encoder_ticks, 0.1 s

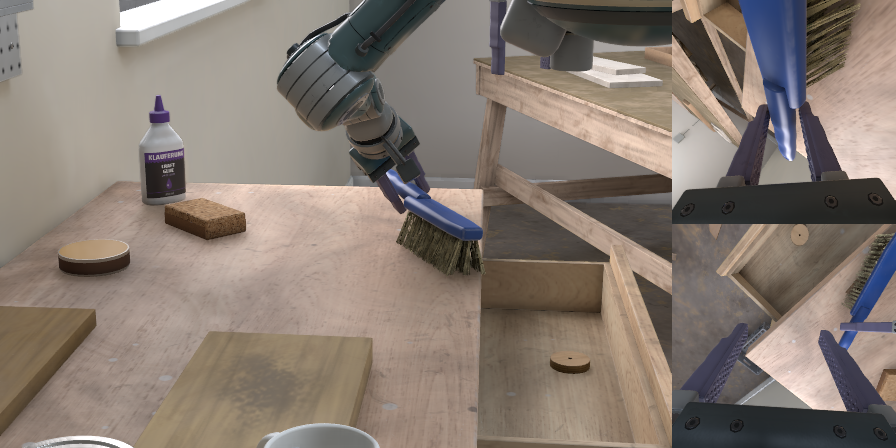R joints 89 35 -84 115 -89 95 -100, 295 -105 235, 0 0 -100, 0 100 0, 80. L joints 23 42 -56 102 59 -38 33, 341 54 60, 34 -63 -70, 22 78 -59, 32. Torso joints 703. Camera -856 972 449, 80 -53 -27, -55 -83 -1
3059,2450,1092,3358,1041,3132,909,80,2306,2531,1416,3206,2718,1616,2424,32,703

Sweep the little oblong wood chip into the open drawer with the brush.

3059,2451,1092,3358,1040,3131,908,80,2292,2476,1416,3213,2647,1598,2489,0,703
